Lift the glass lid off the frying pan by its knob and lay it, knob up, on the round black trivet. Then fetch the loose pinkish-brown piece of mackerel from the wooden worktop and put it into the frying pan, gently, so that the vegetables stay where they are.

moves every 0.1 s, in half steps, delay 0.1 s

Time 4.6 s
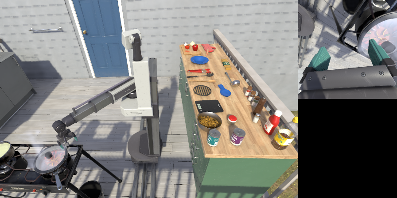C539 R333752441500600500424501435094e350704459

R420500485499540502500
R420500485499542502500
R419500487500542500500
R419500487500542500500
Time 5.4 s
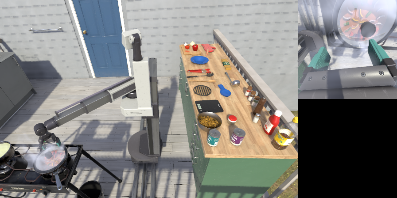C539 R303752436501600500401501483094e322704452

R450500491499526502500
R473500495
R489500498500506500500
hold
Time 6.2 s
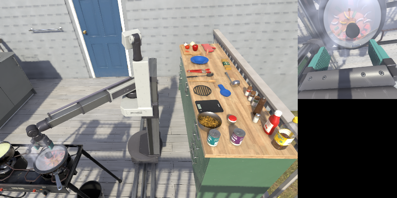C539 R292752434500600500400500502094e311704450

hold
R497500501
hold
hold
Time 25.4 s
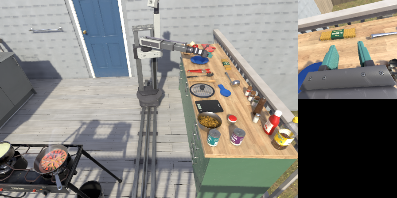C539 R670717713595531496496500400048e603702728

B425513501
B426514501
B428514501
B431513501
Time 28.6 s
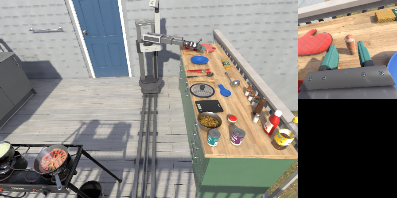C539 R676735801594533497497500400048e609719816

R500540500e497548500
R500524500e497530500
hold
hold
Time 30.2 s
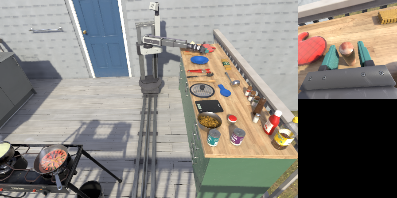C539 R690743799595531496495500400048e622727814

R500500500500500500497
hold
hold
hold
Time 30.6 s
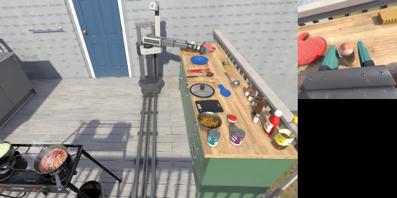C539 R690743799595531496495500400048e622727814

hold
R500500500500500500497
hold
R500500500500500500497
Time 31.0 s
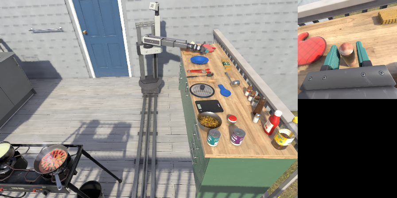C539 R690743799595531496495500400042e622727814

hold
R500500500500500500497
hold
R500500500500500500497
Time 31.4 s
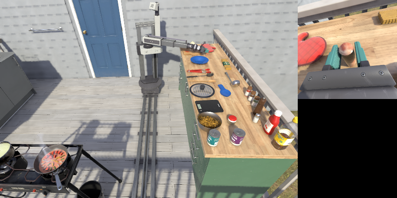C539 R690743799595531496495500400036e622727814

hold
R500500500500500500497
hold
R500500500500500500497
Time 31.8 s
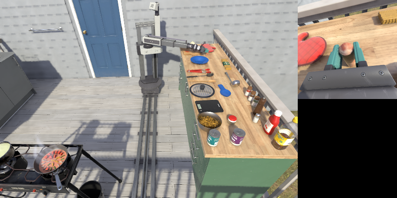C539 R690743799595531496495500400030e622727814

hold
hold
hold
hold
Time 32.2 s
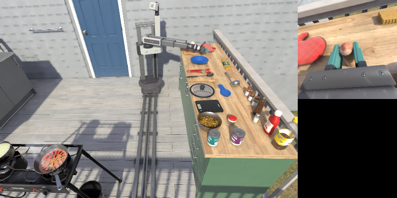C539 R690743799595531496495500400029e622727814

R500496500500500500497
R500484500e500484500
R500468500e500468500
R500450500e499456502
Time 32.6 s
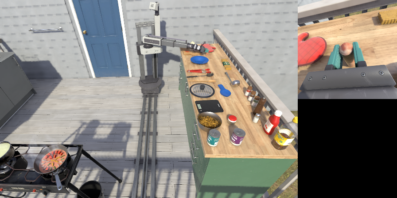C539 R690742799595531496495500400028e622727814

R500436500e497450500
R500434500e497448500
R500438500e497448500
R500440500e499448502
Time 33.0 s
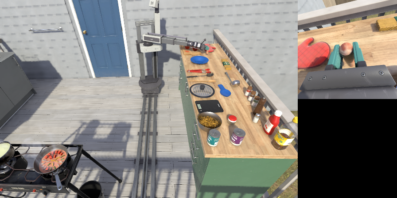C539 R690732799595530496495500400028e622717814

R500442500e499448502
R500442500e499448502
R500450500e500448500
R500464500e500460500
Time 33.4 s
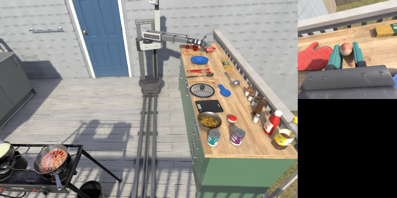C539 R690722799595530496495500400028e622708814

hold
hold
hold
hold
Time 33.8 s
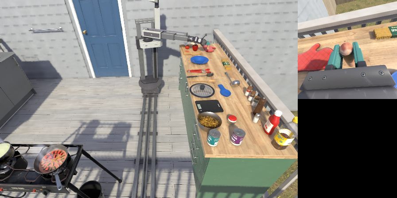C539 R690717799595531496495500400028e622702814

hold
B501499499
B505499497
B510498493
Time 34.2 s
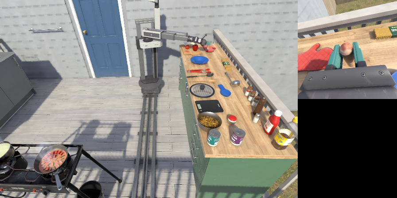C539 R690718799595531496495500400028e622702814

B517497488
B524496483
B531495479
B536494475
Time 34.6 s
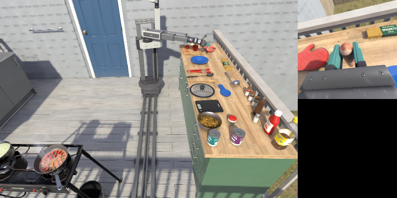C539 R686717787595531493492500400028e619702803

B542493470
B548494466
B554495463
B558495461
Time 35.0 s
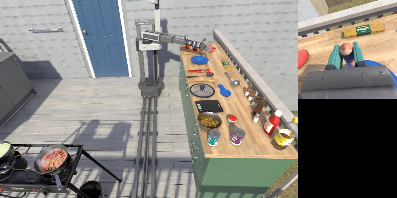C539 R675717753594531485484500401028e609702775

B564496458
B567499456
B571501453
R500500500 B573503451
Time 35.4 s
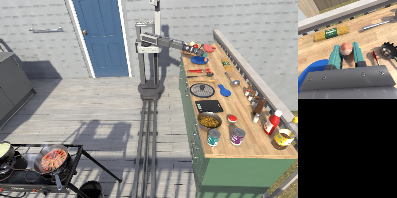C539 R656717706591531474473500404028e594702736

B576505450
B577508450
B577512449
B577514448
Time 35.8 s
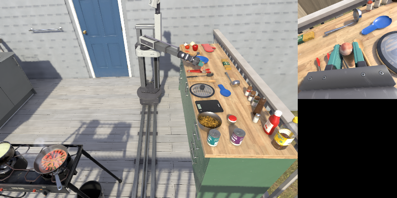C539 R631718652587531462460500408028e573702690

B575516449
B573519451
B569521452
B566522454
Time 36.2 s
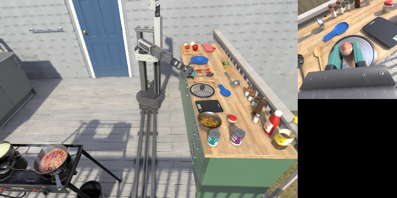C539 R602717600580531450447500415028e550702646

B563523455
B557524458
B552524461
B547523464
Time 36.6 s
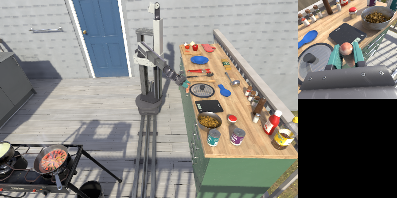C539 R574718557573531440437500423028e529702610

B541521468
B535519472
B529517476
B524515480
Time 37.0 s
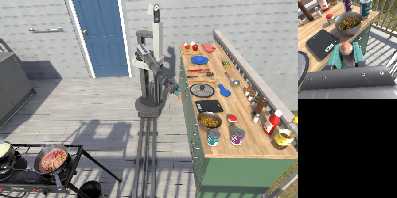C539 R552718529567531433429500429028e512702586

B519512484
B513509489
B508505494
B504502497
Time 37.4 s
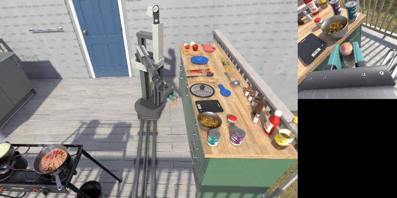C539 R541718516564531430426500433028e504702575

B504503497
B508506493
B514510489
B520514484
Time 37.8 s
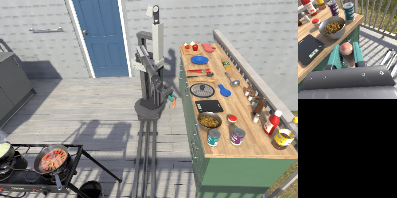C539 R539717513563531429425500433028e502702572

B525518480
B530521476
B534525472
B538530468
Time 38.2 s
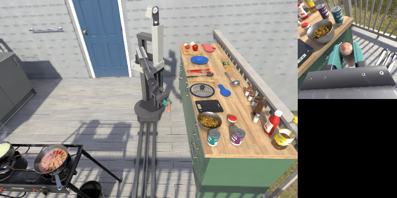C539 R525717498559531426422500438028e492702559

B541534465
B544537463
B546541460
B548546457
